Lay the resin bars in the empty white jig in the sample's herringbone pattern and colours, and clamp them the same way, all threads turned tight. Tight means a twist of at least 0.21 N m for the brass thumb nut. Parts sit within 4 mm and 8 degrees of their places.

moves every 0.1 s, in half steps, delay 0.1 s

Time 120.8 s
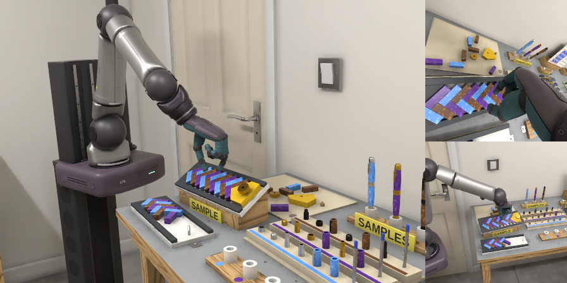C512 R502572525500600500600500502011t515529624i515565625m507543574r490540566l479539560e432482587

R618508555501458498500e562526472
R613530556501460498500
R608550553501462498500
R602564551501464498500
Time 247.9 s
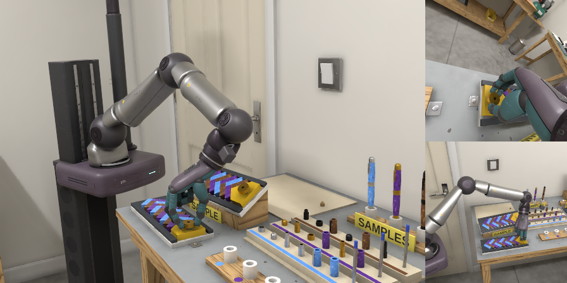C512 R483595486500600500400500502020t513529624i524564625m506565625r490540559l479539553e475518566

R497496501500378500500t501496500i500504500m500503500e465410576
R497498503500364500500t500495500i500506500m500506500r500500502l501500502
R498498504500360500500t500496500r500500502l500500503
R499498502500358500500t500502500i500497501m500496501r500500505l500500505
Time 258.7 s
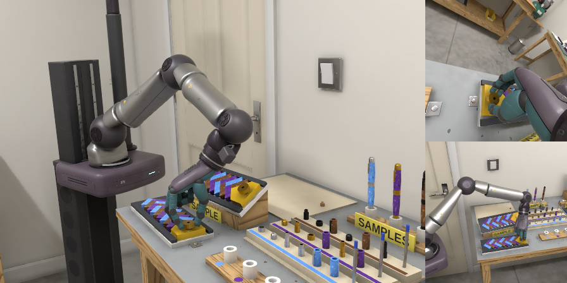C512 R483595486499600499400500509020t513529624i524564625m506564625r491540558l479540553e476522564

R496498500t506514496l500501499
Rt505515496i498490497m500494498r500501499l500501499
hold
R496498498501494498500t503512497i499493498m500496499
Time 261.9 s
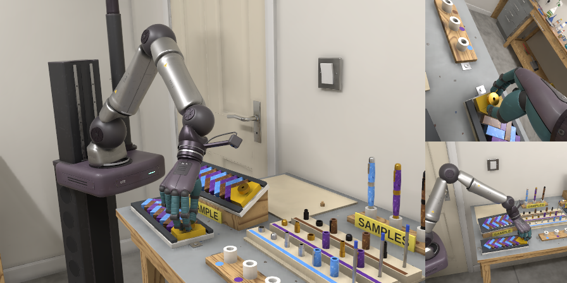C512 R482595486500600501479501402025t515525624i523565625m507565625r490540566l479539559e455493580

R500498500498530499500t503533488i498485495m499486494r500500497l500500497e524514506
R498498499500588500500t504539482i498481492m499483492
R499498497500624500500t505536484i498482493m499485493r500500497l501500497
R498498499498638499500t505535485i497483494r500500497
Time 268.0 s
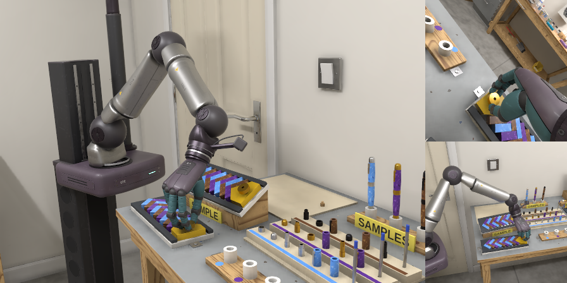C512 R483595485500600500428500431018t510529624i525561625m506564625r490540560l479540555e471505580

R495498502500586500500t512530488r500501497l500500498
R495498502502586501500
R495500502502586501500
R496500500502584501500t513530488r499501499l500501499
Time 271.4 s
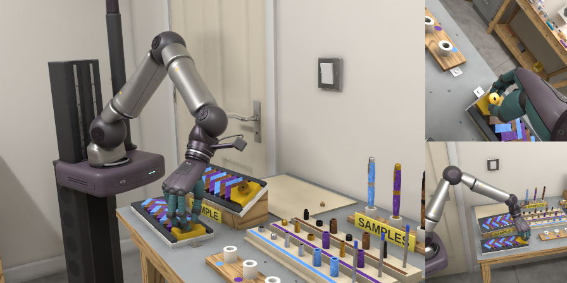C512 R483595485500600500428500431019t511529624i524562625m506564625r490540560l479539555e472505580

R495500502502584501500t509527490i498488496m499486494r500501497l500501498
R495500502502584501500t512529489i497487495m499484493l500501498
R497498503500586500500t514529489
R498498499500586500500t516529489m499487494r499501499l500501499
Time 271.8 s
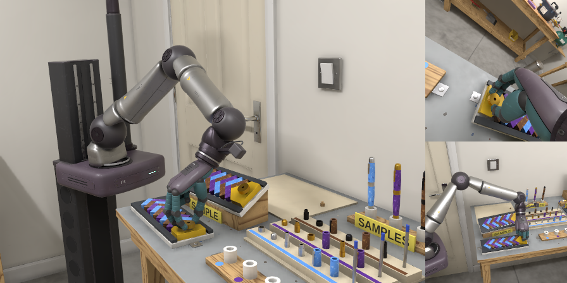C512 R482595486500600500404500474017t507530623i524562625m506562625r490541557l479540552e477516572

R499498497500580500500i497486495
R498498499501556498500t520528489r500502499l500501499
R498498495501530498500i497483494m500491496
hold
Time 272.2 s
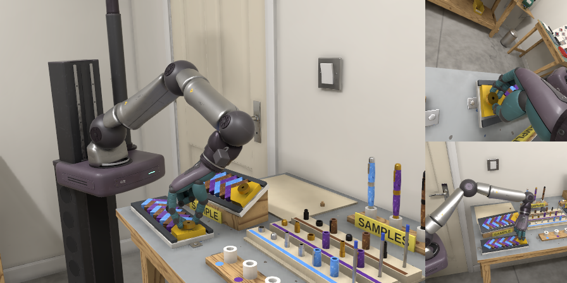C512 R482596487499600500401499515012t505534622i524563625m505559623r490542556l478542551e477523564

Rt521525490i497481493
Rt522527489i496477492m501491497
hold
Rt512514496i498488496m500496498
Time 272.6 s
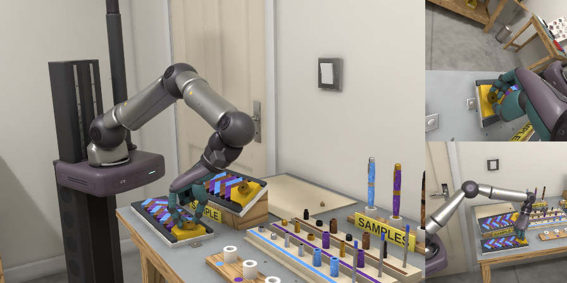C512 R482596487499600501402499518011t507535622i524564626m506557623r490543556l478542551e477524564

Rt498500500i501500500m499501500
Rt498497500i501502499m499504500
Rt500495500i500503499m499505500
Rt504490500i500507499m500510500r500499502l500499501
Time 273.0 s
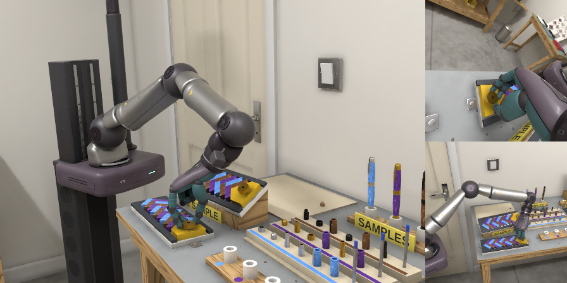C512 R483596487500600501402500518016t504532622i524566626m505560623r490543556l478542551e477524563

Rt508489501m501511501r500497503l501498505
Rt510491502i500503500m502510502r500498506l500499504
Rt506497501i499500500m501504501r500499504l501498504
Rt503501501m501500501l500499504
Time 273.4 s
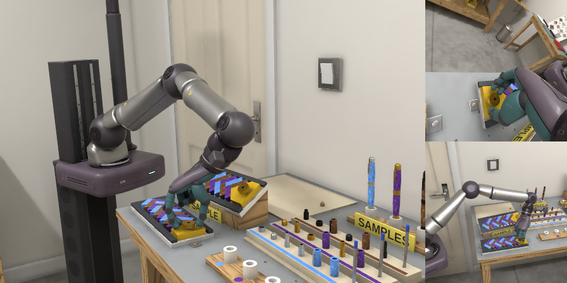C512 R482595485500600500402500518037t513520624i524572625m506573625r490540561l478540555e477524563

Rr500500502l501500504
hold
Rr500500502
Rr500500502l500500501
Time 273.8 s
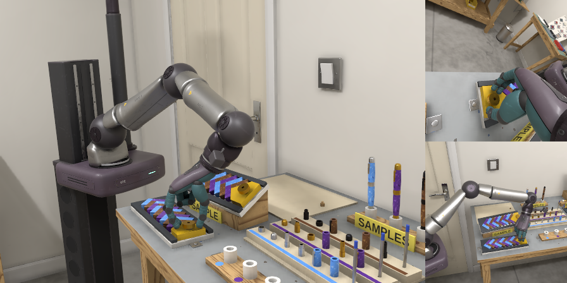C512 R482595486500600500402500517034t515522624i523572625m506572625r490540564l479539559e477524563

Rr500500502
R498496499t500498500i500501500m500501500
R498482499
R498464499500498500500t500494500i500506500m500506500
R497444501500492500500t500483500i500517500m500517500
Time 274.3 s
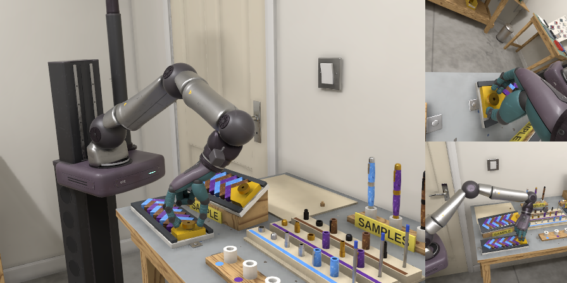C512 R482593485500600500401500517039t515519624i523574625m506574626r490540565l479539560e477523563

R497432501500482500500t500483500i500517500m500517500
R499424502500472500500r500500501
R499420502500464500500
R499416502500460500500
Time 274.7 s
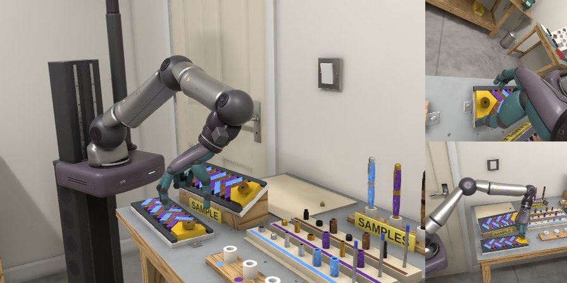C512 R482581486500600500400500503072t515503624i524591625m507590626r491540566l479539560e475516567

R497414501500460500500
R497414501498460499500
R497418501498462499500
R497442501500472500500
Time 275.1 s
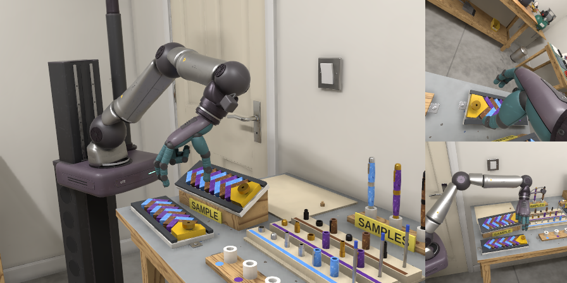C512 R482566486500600500402500479073t515502624i524591625m507591626r491540566l479539560e471508574

hold
hold
hold
hold
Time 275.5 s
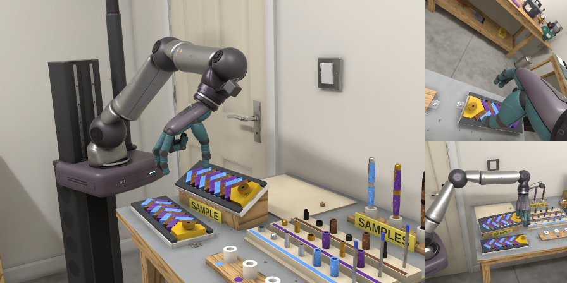C512 R483563486500600500404500473073t515502624i524591625m507591626r491540566l479539560e469506575

hold
hold
hold
hold
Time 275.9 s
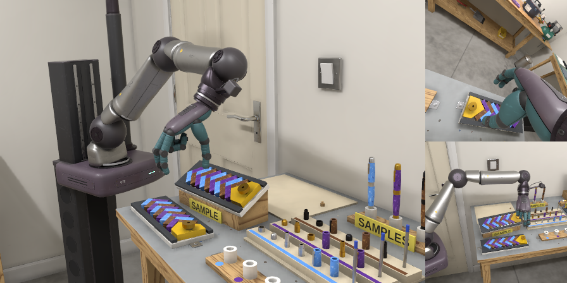C512 R482563486500600500404500473073t515502624i524591625m507591626r491540566l479539560e469506575

hold
hold
hold
hold
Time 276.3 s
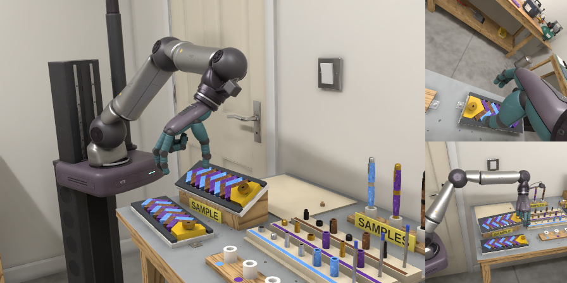C512 R482563486500600500404500473073t515502624i524591625m507591626r491540566l479539560e469506575

done
